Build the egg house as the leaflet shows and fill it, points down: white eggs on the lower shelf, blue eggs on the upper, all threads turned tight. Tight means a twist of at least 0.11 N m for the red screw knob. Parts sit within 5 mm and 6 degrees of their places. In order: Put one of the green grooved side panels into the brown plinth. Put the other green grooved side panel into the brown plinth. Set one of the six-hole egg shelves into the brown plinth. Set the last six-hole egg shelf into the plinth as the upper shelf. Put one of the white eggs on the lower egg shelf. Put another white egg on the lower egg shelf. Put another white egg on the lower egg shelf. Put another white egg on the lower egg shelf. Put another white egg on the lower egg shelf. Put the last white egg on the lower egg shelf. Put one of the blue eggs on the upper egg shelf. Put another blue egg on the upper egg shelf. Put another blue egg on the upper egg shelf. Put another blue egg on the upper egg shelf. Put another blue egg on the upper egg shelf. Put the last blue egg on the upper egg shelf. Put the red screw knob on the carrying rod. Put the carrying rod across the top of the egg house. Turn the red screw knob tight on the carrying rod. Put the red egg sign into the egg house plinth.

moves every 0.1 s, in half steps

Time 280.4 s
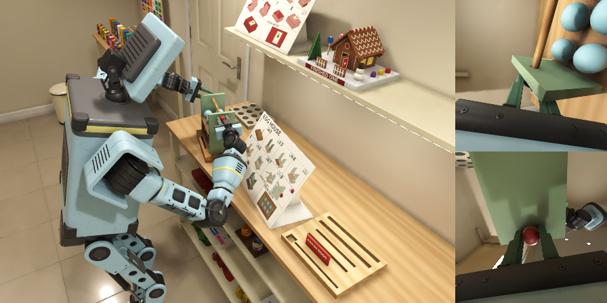C535 R496686589475500597403498475027e488712466 L484688643588543520458590490024e361654646

R500500500475500613500
R500500500473500613500e508494497
R500500500473500613500
R500500500476500612500
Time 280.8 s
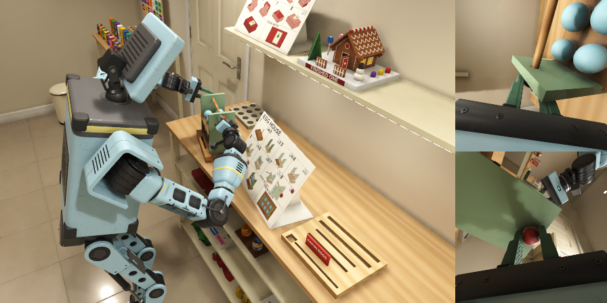C535 R496686589475499597440422484027e489711466 L484688643588543520458590490024e361654646

R500500500476500612500e506494496
R500500500473500613500
R500500500473500613500
R500502500473500613500
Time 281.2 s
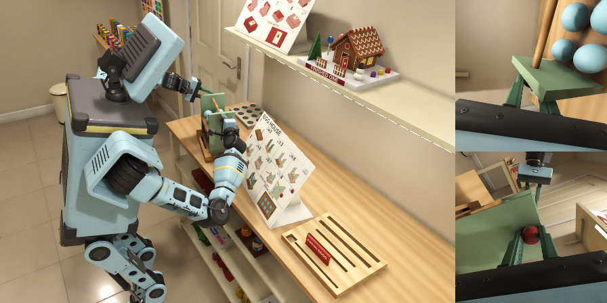C535 R496686589475499597520402504027e490710465 L484688643588543520458590490024e361654646

R500500500474500611500
R500500500474500611500
R500500500473500613500e512488492
R500500500475500613500
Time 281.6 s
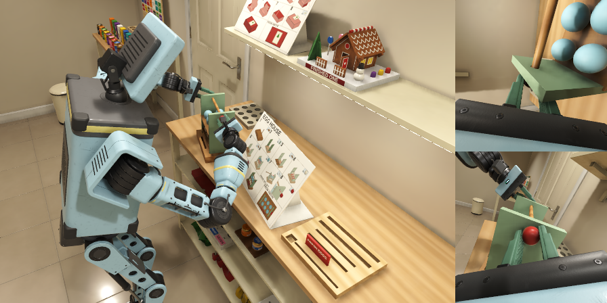C535 R496686589475499597585452521027e492709464 L484688643588543520458590490024e361654646

R500500500475500613500
R500500500473500613500
R500500500474500611500e517482492
R500500500477500603500
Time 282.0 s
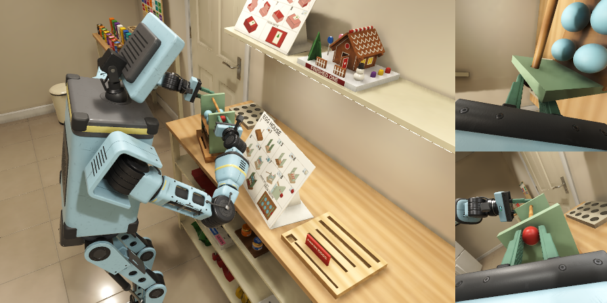C535 R496686589475499597593527524027e494706463 L484688643588543520458590490024e361654646

R500500500485500565500
R500500500494500524500
hold
hold
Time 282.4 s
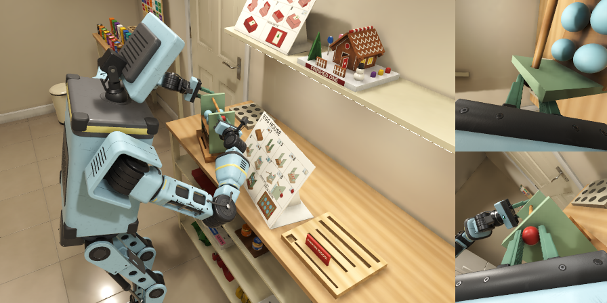C535 R496686589475499597581554521027e495705462 L484688643588543520458590490024e361654646

R500500500501500492510
R500500500505500478500
R500500500514500443500
R500500500521500407500
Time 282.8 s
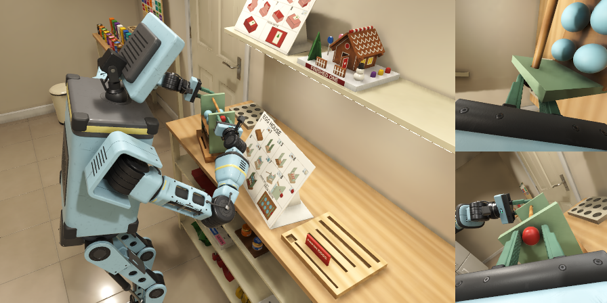C535 R496686589475499597594524524037e494706463 L484688643588543520458590490024e361654646

R500500500525500393500e491510505
R500500500526500389500
R500500500525500391500
R500500500525500391500
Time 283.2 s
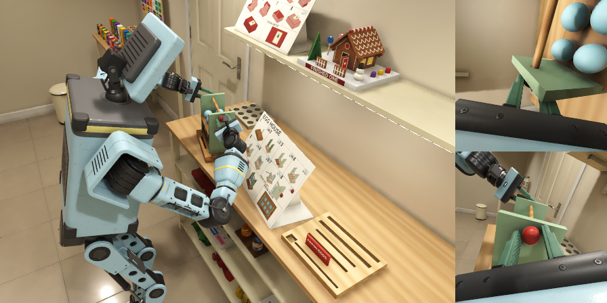C535 R496686589475499597580443520037e492709464 L484688643588543520458590490024e361654646

R500500500524500388500e495506502
R500500500524502388500
R498500499526500389500
R497500501526500389500
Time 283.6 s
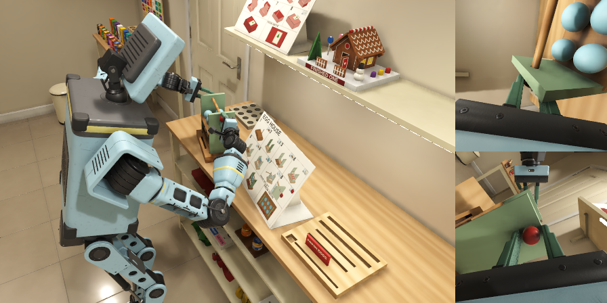C535 R496686589475499597509400502037e490710465 L484688643588543520458590490024e361654646

R499500502526500389500e497502503
R500500500524500388500
R501500498524500388500
R500500500526500389500
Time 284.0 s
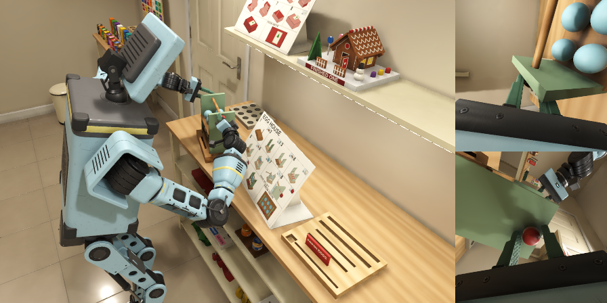C535 R496686589475499597432429482037e489711465 L484688643588543520458590490024e361654646

R500500500526500389500
R500500500524500390500
R500500500524500388500e503498499
R500500500526500389500
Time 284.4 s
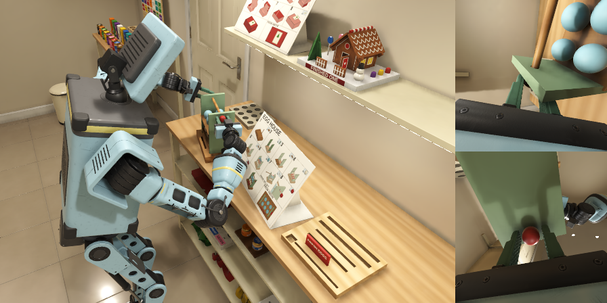C535 R496686589475500597403496475037e488712466 L484688643588543520458590490024e361654646

R500500500526500389500
R500500500526500389500
R500500500526500389500
R500500500524500388500e501498498
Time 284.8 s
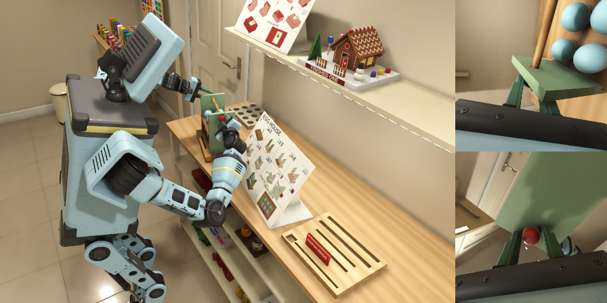C535 R496686589475499597442580486037e487713467 L484688643588543520458590490024e361654646

R500500500524502390500
R500500500526500389500
R500502500526500389500
R500500500523500397500
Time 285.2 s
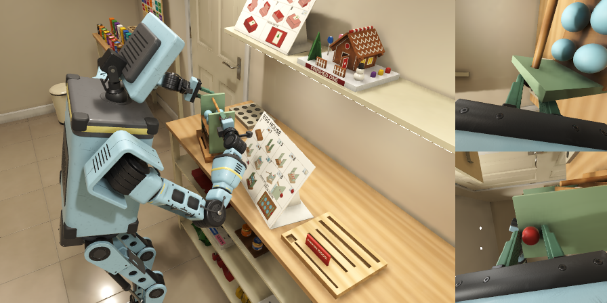C535 R496687589475500597521598506037e486713467 L484688643588543520458590490024e361654646

R500500500516500428500e503498497
R500498500509500465480
R500500500502500494500
R500500500497500518500
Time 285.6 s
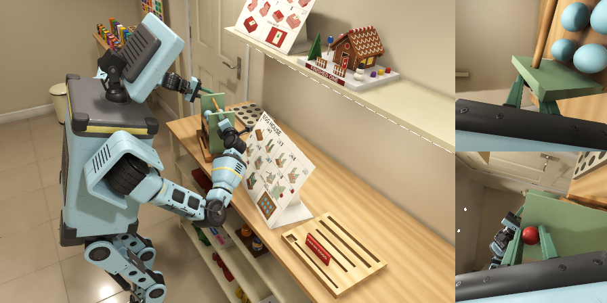C535 R496686589475499597543590511027e487713467 L484688643588543520458590490024e361654646

R500500500486500557500
R500500500479500593500
R500500500475500609500
R500500500473500613500e506496496
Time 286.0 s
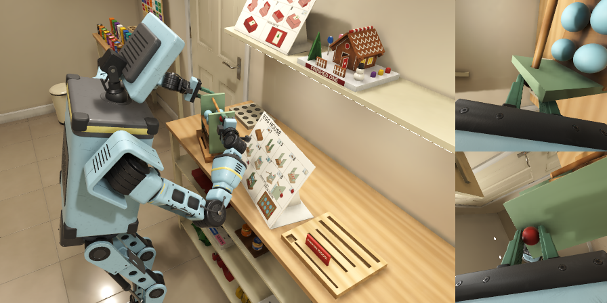C535 R496686589475500597474596494027e487713467 L484688643588543520458590490024e361654646

R500500500473500613500
R500500500475500613500
R500500500475500613500
R500500500473500613500e506494496
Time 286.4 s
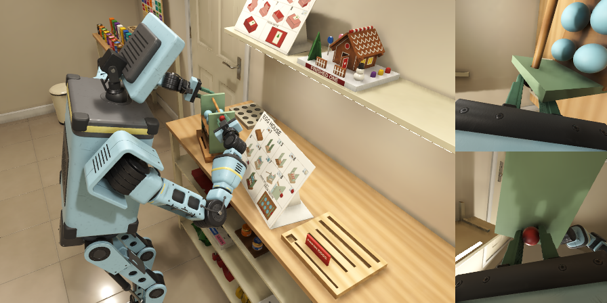C535 R496686589475499597411540478027e487713467 L484688643588543520458590490024e361654646

R500500500474500611500
R501500498474500611500
R500500500475500613500
R500500500475500613500e507494494
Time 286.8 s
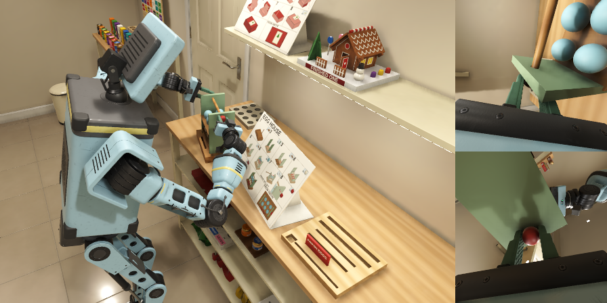C535 R496686589475499597413456477027e488712466 L484688643588543520458590490024e361654646

R500500500473500613500
R501500498473500613500
R501500498473500613500
R500500500474500611500
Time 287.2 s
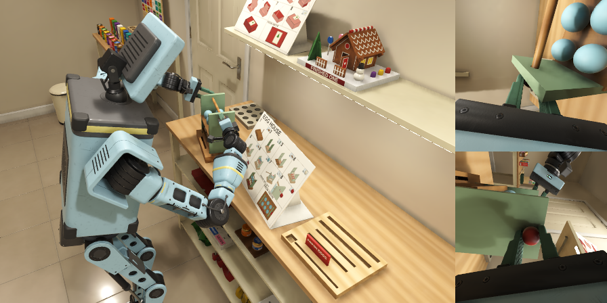C535 R496686589475500597477403494027e489711465 L484688643588543520458590490024e361654646

R500500500474500611500
R501502498473500613500e508494492
R501500498473500613500
R501500498473500613500
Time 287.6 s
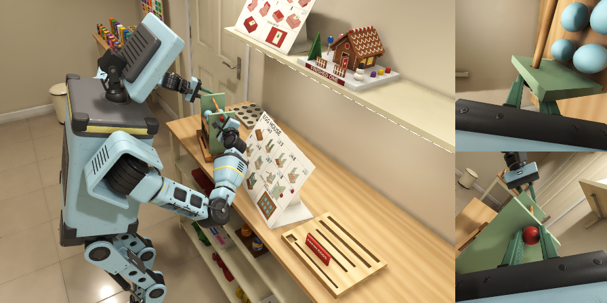C535 R496686589475499597549413512027e490710465 L484688643588543520458590490024e361654646

R500500500475500613500e509490493
R500500500475500613500
R501500498473500613500
R501500498472500614500
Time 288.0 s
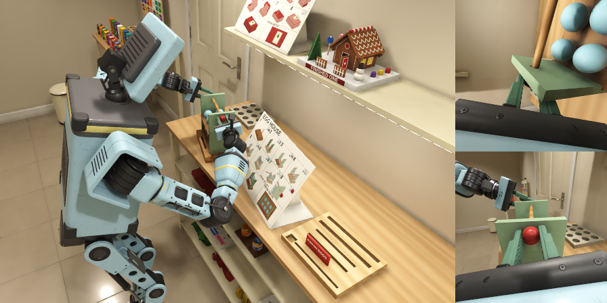C535 R496686589475500597597494525027e493708463 L484688643588543519458590490024e361654646

R500500500475500613500
R500500500476500605500
R500500500484500567500
L500498500502500496500
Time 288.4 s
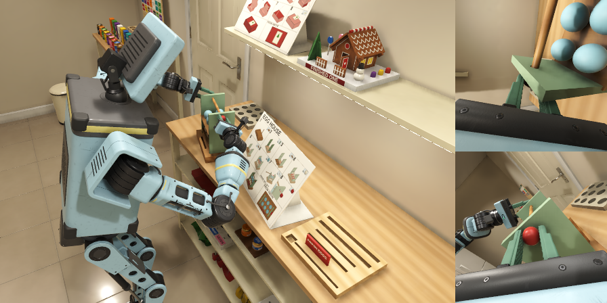C535 R496686589475500597582553521027e494706463 L484688643588543519458590490024e361654646

hold
hold
R500500500501500494510
R500500500504500480500
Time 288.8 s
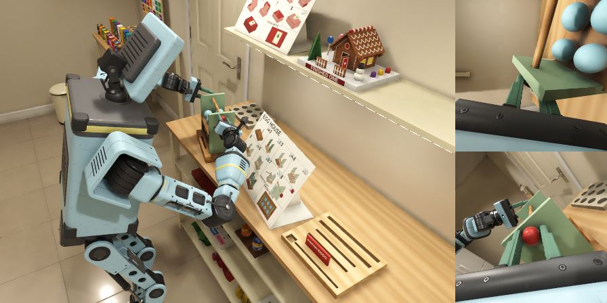C535 R496686589475500597583552521032e494706462 L484688643589542520459591491024e361654646

R500500500514500443500 L500500500499500502500
R498502499522500409500e492510503
R500500500525500393500
R500500500524500388500
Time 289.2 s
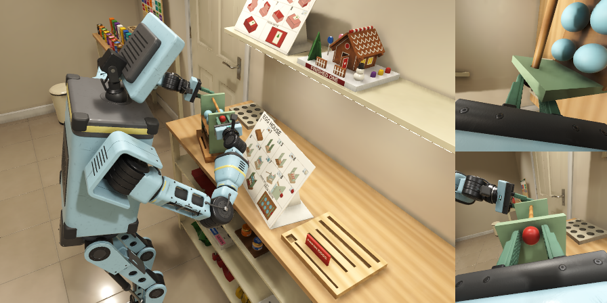C535 R496686589475500597595482524037e493707463 L484688643588543520458590490024e361654646

R500500500526500389500
R500500500526500389500
R500500500524500388500e495504502
R497500501524500388500
